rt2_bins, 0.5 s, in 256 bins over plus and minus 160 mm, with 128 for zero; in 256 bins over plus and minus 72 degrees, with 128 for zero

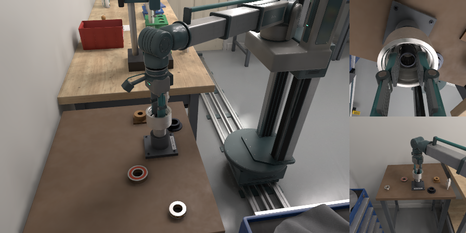R 701 553 148, 0 0 -100, 38 -92 0, 25. Camera 753 1239 628, -12 -80 -59, -99 15 0

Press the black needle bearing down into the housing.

0 128 128 126 128 128 129 149
